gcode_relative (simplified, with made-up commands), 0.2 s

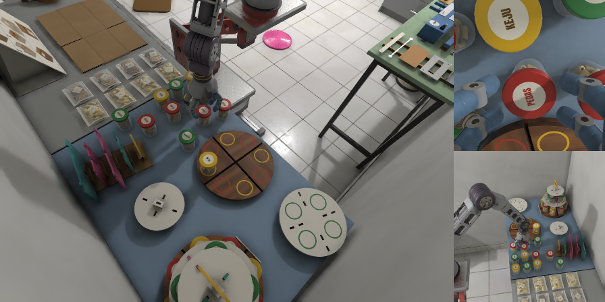R 473 -501 864, 1 0 -100, 24 97 0, 55, tips 19 -35 146, 18 36 147, -18 35 146, -18 -35 146. Base. Camera 914 -846 1543, -33 37 -87, 67 74 7

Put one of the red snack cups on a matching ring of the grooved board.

G91 G1 X-0.6 Y0.4 Z-7.3 A0.0 B0.0 C0.0 S54.9
